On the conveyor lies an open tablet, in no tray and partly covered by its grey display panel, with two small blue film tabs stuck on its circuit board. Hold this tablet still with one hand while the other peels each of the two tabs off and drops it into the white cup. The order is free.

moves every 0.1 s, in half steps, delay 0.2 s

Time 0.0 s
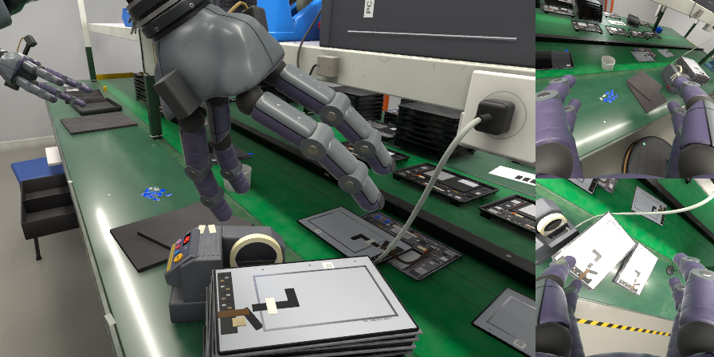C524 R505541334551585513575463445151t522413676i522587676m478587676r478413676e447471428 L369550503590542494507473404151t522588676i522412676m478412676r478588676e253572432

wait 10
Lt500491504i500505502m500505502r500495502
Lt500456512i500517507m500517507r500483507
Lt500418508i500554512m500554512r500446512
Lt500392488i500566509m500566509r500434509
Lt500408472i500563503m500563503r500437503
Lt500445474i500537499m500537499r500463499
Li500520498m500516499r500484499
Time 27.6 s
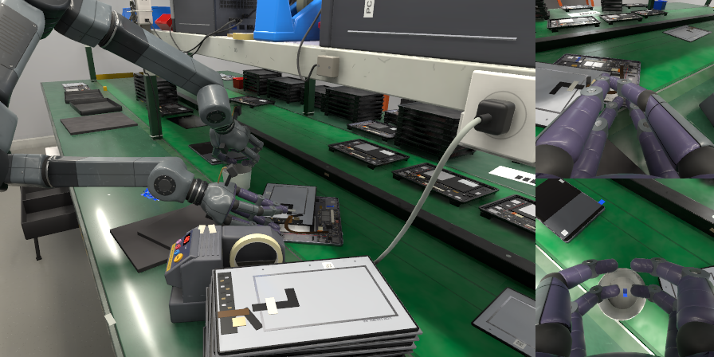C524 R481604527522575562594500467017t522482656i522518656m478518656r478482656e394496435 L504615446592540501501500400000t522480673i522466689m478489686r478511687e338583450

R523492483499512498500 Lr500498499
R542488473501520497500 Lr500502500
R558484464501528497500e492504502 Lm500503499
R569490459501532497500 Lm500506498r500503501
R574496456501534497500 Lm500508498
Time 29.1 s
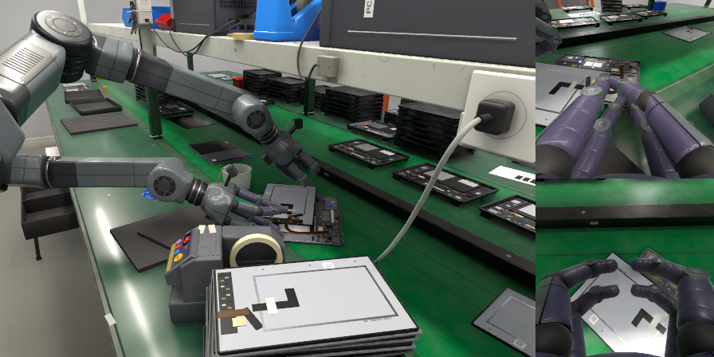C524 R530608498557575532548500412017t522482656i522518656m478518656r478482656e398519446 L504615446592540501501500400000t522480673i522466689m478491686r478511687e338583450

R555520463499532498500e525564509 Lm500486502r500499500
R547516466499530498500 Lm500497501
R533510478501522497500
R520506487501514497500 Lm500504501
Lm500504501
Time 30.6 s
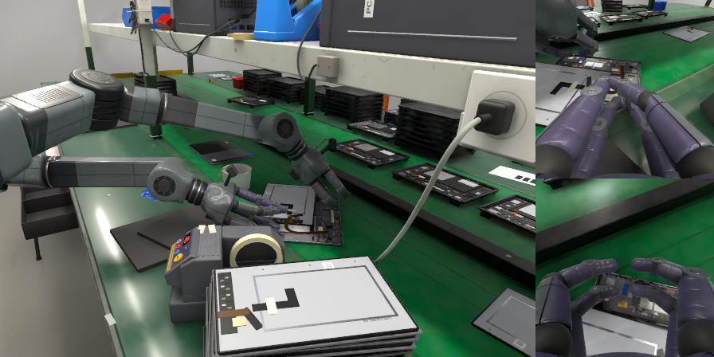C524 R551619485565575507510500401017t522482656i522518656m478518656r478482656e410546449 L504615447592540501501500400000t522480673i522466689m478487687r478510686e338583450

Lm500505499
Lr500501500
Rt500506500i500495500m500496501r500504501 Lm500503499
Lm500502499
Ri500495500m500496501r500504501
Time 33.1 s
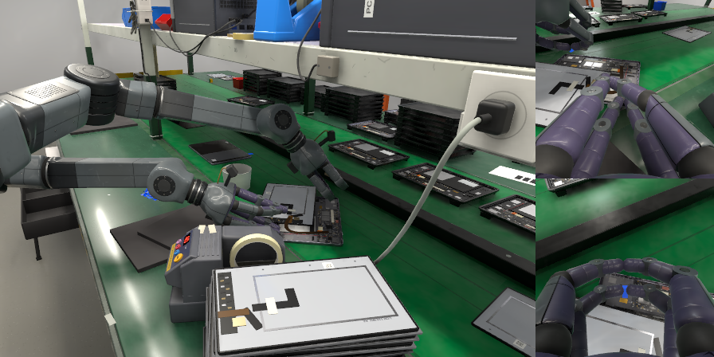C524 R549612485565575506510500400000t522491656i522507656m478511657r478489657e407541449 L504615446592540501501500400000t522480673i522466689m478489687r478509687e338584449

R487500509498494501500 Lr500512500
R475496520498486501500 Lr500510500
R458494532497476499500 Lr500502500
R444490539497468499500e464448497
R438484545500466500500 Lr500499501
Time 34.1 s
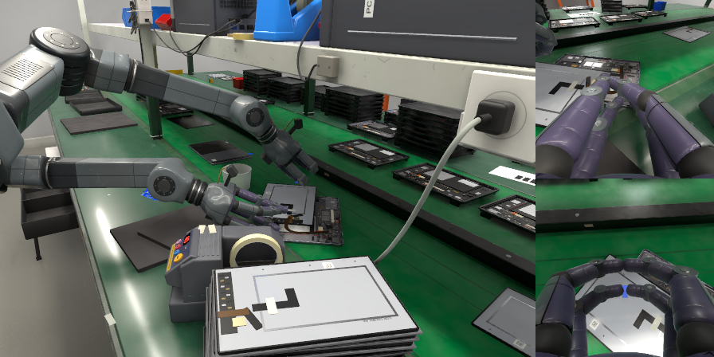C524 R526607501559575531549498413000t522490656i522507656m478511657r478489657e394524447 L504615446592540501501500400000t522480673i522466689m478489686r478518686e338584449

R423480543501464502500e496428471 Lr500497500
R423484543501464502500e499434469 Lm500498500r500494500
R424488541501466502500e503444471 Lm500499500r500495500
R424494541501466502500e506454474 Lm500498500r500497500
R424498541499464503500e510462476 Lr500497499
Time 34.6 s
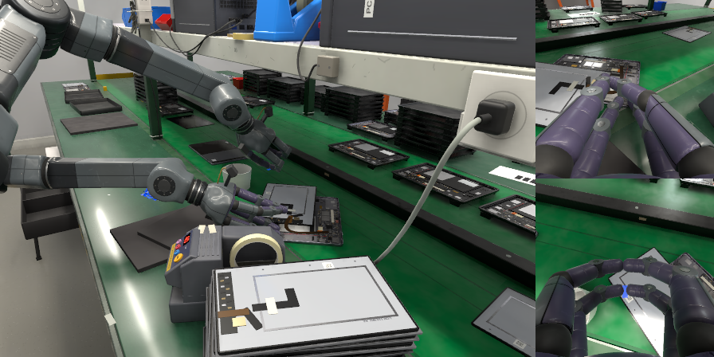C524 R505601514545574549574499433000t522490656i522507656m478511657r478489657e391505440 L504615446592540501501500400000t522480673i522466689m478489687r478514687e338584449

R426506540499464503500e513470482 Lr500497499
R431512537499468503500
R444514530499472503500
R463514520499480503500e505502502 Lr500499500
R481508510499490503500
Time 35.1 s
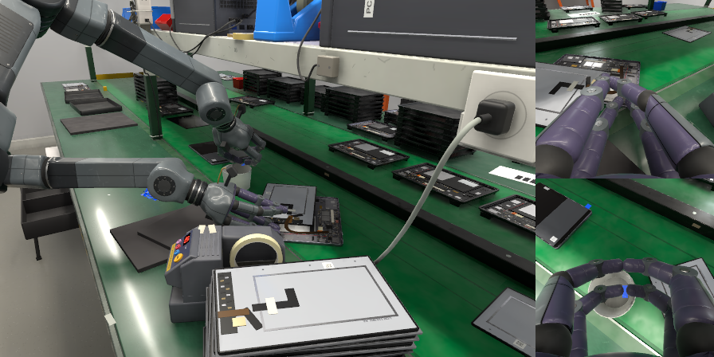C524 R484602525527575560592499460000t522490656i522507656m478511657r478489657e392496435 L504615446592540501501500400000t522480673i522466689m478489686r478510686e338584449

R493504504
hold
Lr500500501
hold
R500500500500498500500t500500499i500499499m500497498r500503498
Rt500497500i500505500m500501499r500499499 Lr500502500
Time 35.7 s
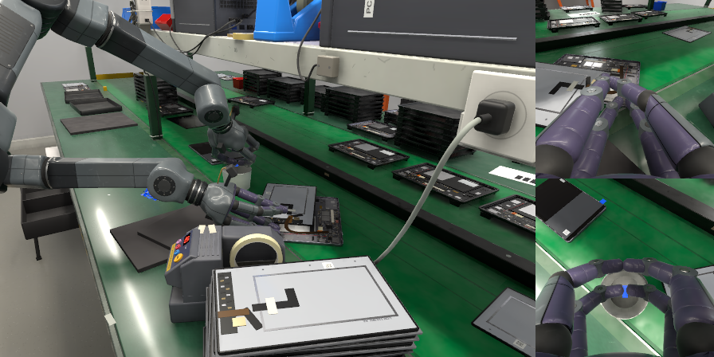C524 R480604527522576562594500466000t522490656i522507656m478511657r478489657e392496435 L504615446592540501501500400000t522480673i522466689m478489686r478510687e338584449

Rt500493500i500510500m500506499r500495499
Rt500492501i500511500m500507499r500493499
Rm500506500r500494500 Lr500501500
Rt500498500
hold
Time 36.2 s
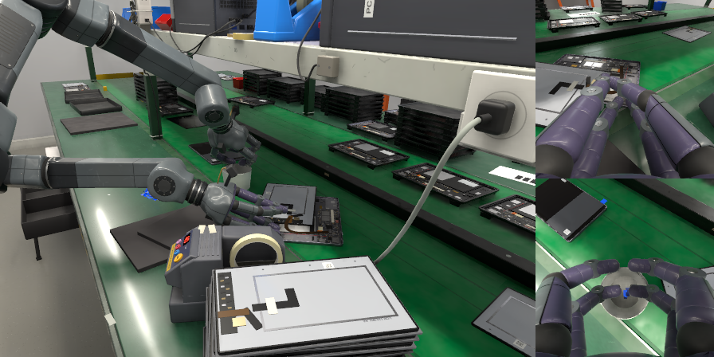C524 R480604527522576562594500467013t522483656i522516656m478516655r478484655e393496435 L504615446592540501501500400000t522480673i522466689m478489686r478512687e338584449

Lr500499500
hold
hold
hold
hold
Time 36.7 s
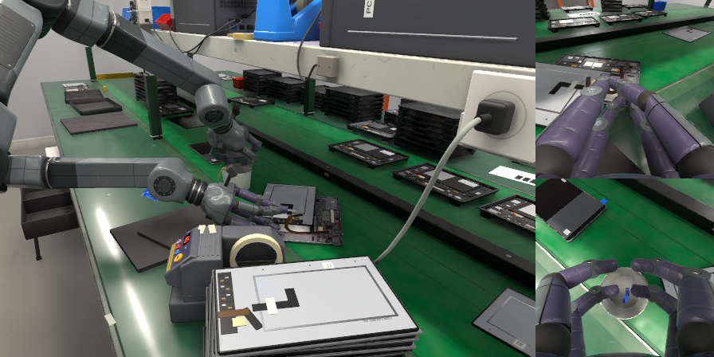C524 R480604527522576562594500467017t522482656i522518656m478518656r478482656e393496435 L504615446592540501501500400000t522480673i522466689m478489686r478511687e338584449

hold
hold
hold
hold
R509498488500504500500t500498500i500502500m500502500r500498500 L487496509
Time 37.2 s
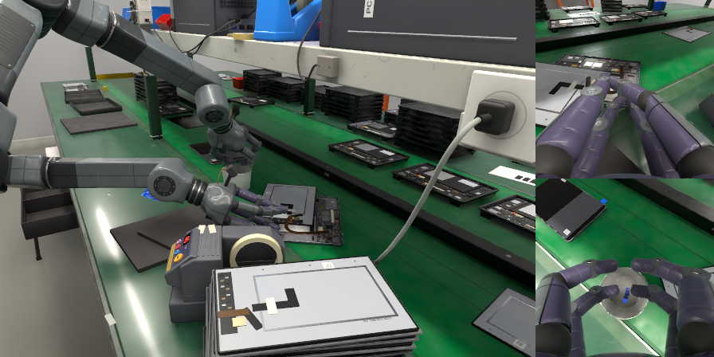C524 R480604527522576562594500467017t522482656i522518656m478518656r478482656e393496435 L504615446592540501501500400000t522480673i522466689m478489686r478511687e338584449

R523496474500510500500t500496500i500504500m500504500r500496500 L472486520499498503500r500501500
R537492455500516500500t500494500i500506500m500507500r500494500 L450472534500498504500
R550490437500522500500t500497500i500503500m500504500r500497500 L432460543500498504500m500501500
R560488427500526500500t500494500i500507500m500507500r500493500e506486490 L420462550498498505500
R564490425500528500500t500497500i500503500m500503500r500497500e507488492 L415466553498500505500
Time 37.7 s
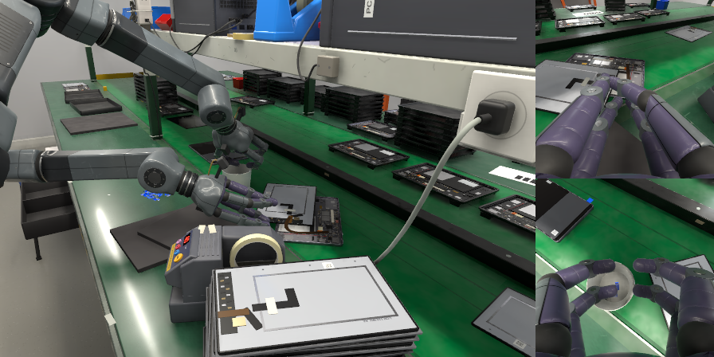C524 R486603519527576559591500458025t522477656i522522656m478522656r478478656e392495434 L496610452591542503503500400000t522480673i522466689m478488687r478511687e332583455

R565494422500532500500t500492501i500508500m500507500r500492500e501498497 L411472555499500507500r500499500
R563498423498534501500t500498500i500502500m500502500r500498500e496506505 L409476555501498506500
R562498426498534501500t500493502i500508502m500508502r500492502 L409482555500498504500
R560502427499534498500t500498500i500502500m500502500r500498500 L410488557498498505500
R558506430499536498500t500494505i500508507m500508507r500492507 L410492557499500507500e419498518
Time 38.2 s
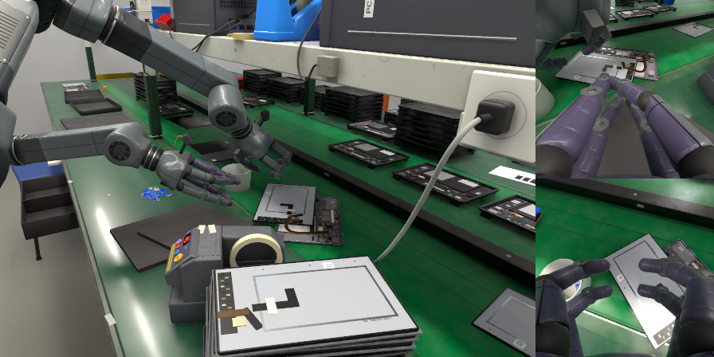C524 R507601496544576548573501431040t522470656i522529656m478529656r478471656e393494433 L469602468589546505505500400000t522480673i522466689m478489687r478511687e305580469

R555508434500536500500t500496503i500505504m500505504r500495504 L410494557499500507500
R553508438500536500500t500493510i500508511m500508511r500492511e494540523 L408500556499498507500
R552510440497536499500t500497506i500504505m500504505r500496505e496548527 L409498558498498505500
R551512443497536499500t500494512i500506511m500506511r500494511 L408500556498498505500
R548514445499536498500t500497503i500501502m500501502r500499502 L409502555498498505500
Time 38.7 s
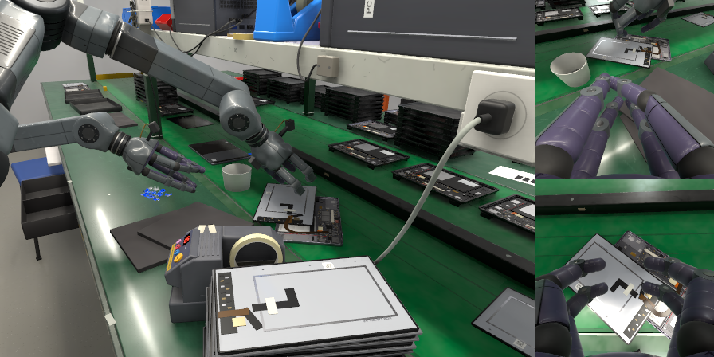C524 R521603478556576532549501413057t522462664i522539665m478539665r478461665e393501438 L447601482586551506507500400000t522480673i522466689m478489687r478511687e287580472

R546516446499536498500t500491508i500507508m500507508r500493508 L412500556499500507500
R545518449499536498500t500497502i500501502m500501502r500499502 L419498552499500507500
R543520450499534498500t500494504i500507505m500507505r500493505e514566522 L439496539
R544520451499534498500t500496502e520560516 L461498525
R542520452500534500500 L482498512
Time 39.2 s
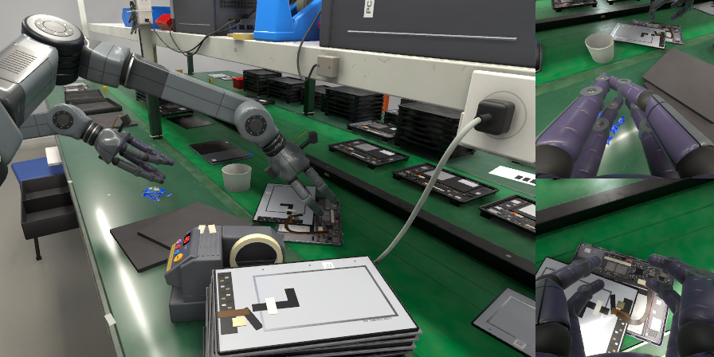C524 R535607463563577511517500401072t522455674i522545674m478546674r478454674e393518446 L423601496583555507508500400000t522480673i522466689m478489687r478511687e266578471

R537522460500532500500 L495502503501498502500
R527516470499524498500
R515510481499516498500 L500500500500500500500
R506502490
hold
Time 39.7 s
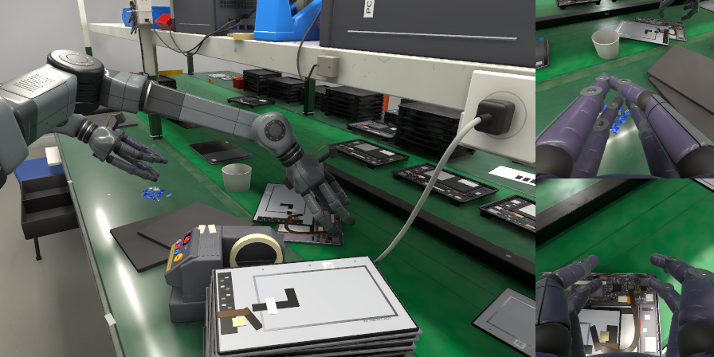C524 R545613451563577492488500401080t522450676i522550676m478550676r478450676e400536449 L420601499583556507509500400000t522480673i522466689m478489687r478511687e262578470

hold
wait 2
R500500500e495528503
Re493546504
Re490548503
Re494546501
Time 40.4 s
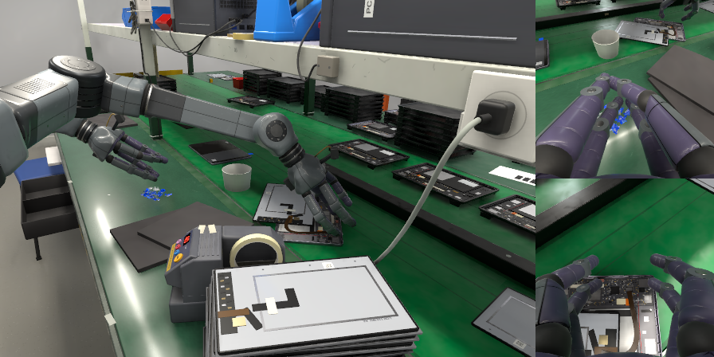C524 R545612450564577491487500401080t522450676i522550676m478550676r478450676e400538450 L419601499583556507509500400000t522480673i522466689m478489687r478511687e262578470

Re493548499
Re495546498
Re496538497
hold
hold
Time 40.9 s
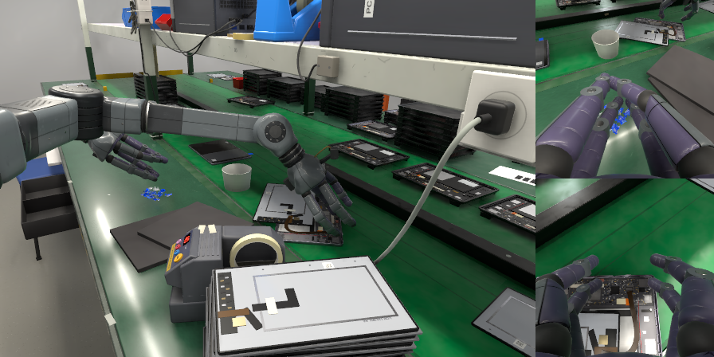C524 R545613451564577491487500401080t522450676i522550676m478550676r478450676e397554450 L419601499583556507509500400000t522480673i522466689m478489687r478511687e262578470

R500500500
hold
hold
R502506499
R504514498
R508520498
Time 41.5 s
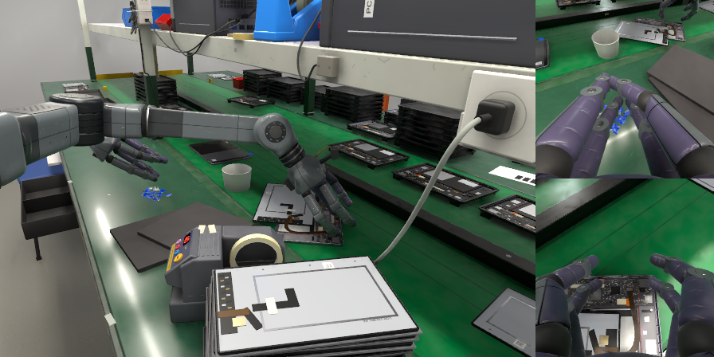C524 R545613451564577491487500401080t522450676i522550676m478550676r478450676e398554450 L419601499583556507509500400000t522480673i522466689m478489687r478511687e262578470

R512522498
R521516493502496499500
R531508486501492497500
R546508475500486496500e536484499 L502500499
R558508469499480494500m500501501r500501501
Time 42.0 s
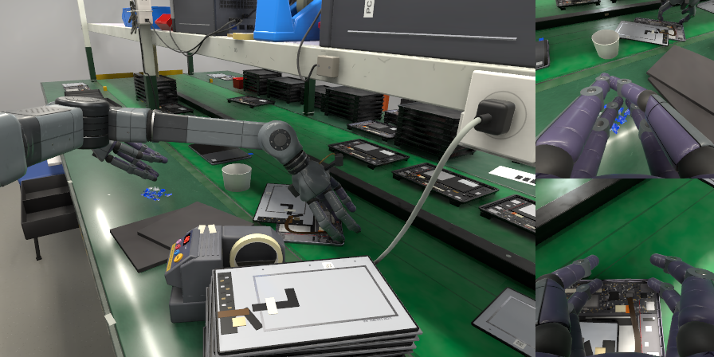C524 R549616450564576493489500401080t522450676i522550676m478549675r478450675e400556449 L419601499583556507509500400000t522480673i522466689m478489687r478511687e262578470

R563508466499478494500m500502501r500502501
R563508466501476493500m500503501
R565508469500476491500m500504501r500505501
R565508472500476491500m500506501e565474486
R566508476501476493500m500506501r500505500
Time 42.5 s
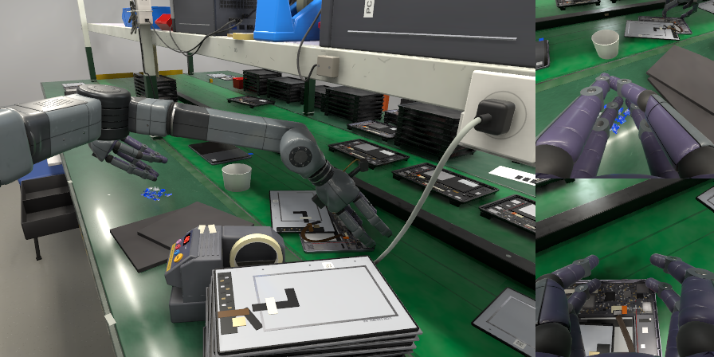C524 R564616443569572506509501400080t522450676i522550676m478546675r478448676e413550448 L419601499583556507509500400000t522480673i522466689m478489687r478511687e262578470

R567508477501476493500m500507501r500506500
R569508481502474492500m500508501
R568508484502474492500r500505500
R570508487502476492500m500509501
R570508492502476492500m500509501
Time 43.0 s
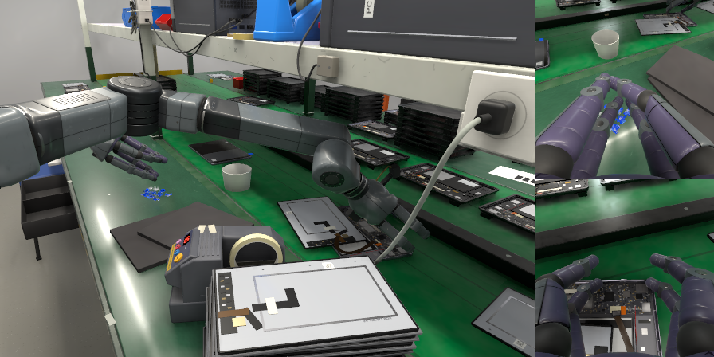C524 R581616439570568523531500405080t522450676i522550676m478546676r478451676e432545443 L419601499583556507509500400000t522480673i522466689m478489687r478511687e262578471

R571508493503474494500m500509501
R568508495503474494500m500509501r500501500
R555508497503480494500m500509501
R540504499504486495500m500510501r500499500e544500463
R519490497
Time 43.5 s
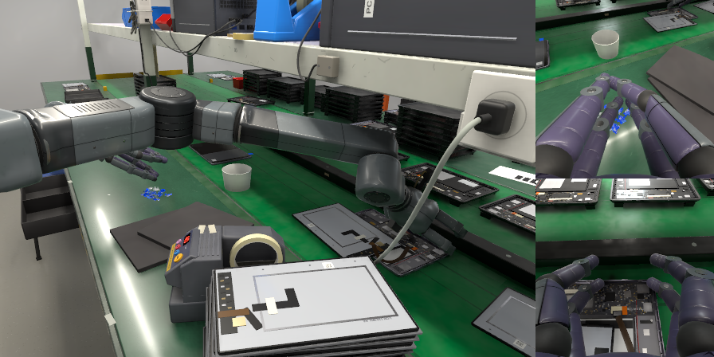C524 R598616438567563539551500414080t522450676i522550676m478548676r478453676e451548431 L419601498583556507509500400000t522480673i522466689m478489687r478511687e262578471

R502476495502496499500r500498500
R492468493r500498500
R490470494m500496499r500498500
R494482497m500493499
Rm500493499
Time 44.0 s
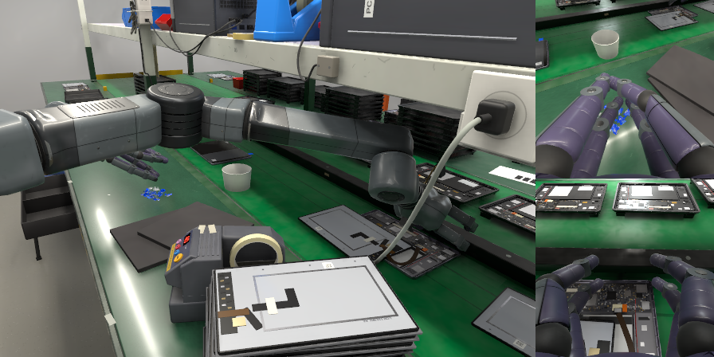C524 R601611437566562543555500416080t522450676i522550676m478557677r478452676e456546427 L420601499583556507509500400000t522480673i522466689m478489687r478511687e262578471

hold
hold
R488496502t500499500i500501500m500501500r500498500
R471492504501500497500t500497500i500503500m500502500r500496500
R447484511502500495500
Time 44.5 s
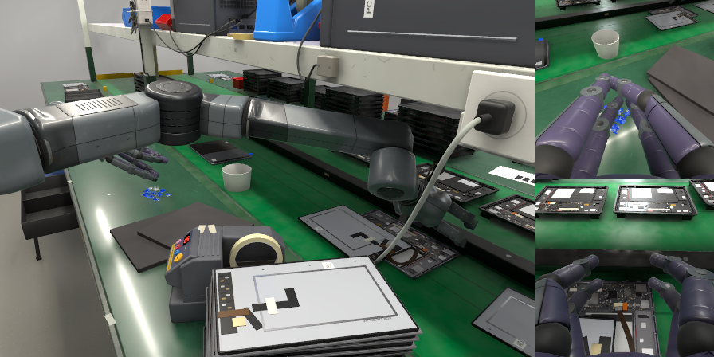C524 R599610437566562543555500416080t522450676i522550676m478550676r478451676e454544429 L419601499583556507509500400000t522480673i522466689m478489687r478511687e262578471

R428480514502500495500t500496500i500504500m500503500r500496500
R417476515503502496500e427470546
R413476515504502495500t500497500i500504500m500504500r500497500e422466542
R413478515504500495500
R413478515503500496500t500497500i500503500m500504500r500497500
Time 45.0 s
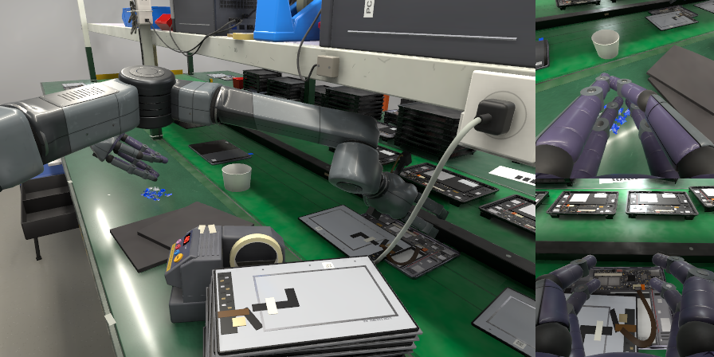C524 R580604441569557544554500416089t522446676i522554676m478554676r478446676e436537440 L419601499583556507509500400000t522480673i522466689m478489687r478511687e262578471

R413476515503502496500
R412474513504502498500t500497500i500503500m500503500r500496500
R414474512504502498500e411470516
R415474511501502497500t500498500i500503500m500502500
R417474510501502497500
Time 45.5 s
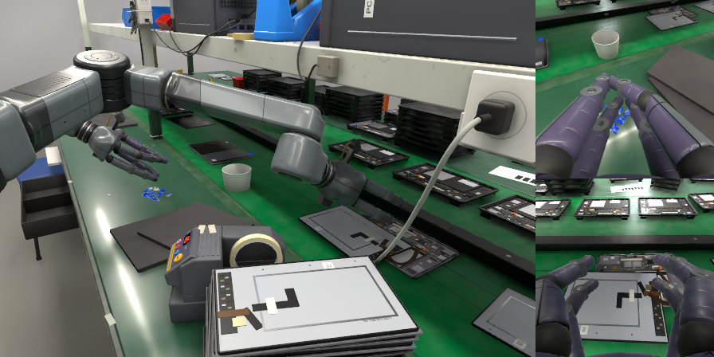C524 R556597444572553545553500415097t522442676i522558676m478558676r478442676e412531447 L419601499583556507509500400000t522480673i522466689m478489687r478511687e262578471

R422476510503502496500r500499500
R442480506e440468494
R463488504500502500500e468454488
R485496501e488468491
hold
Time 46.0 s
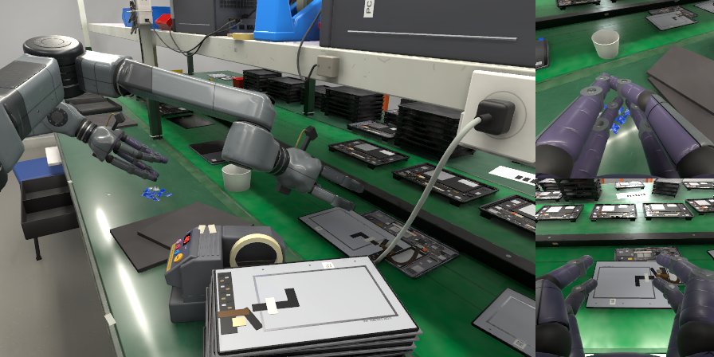C524 R538591446575550544551500414099t522441676i522559676m478559676r478441676e392524447 L419601499583556507509500400000t522480673i522466689m478489687r478511687e262578471

hold
L500500500
hold
hold
hold
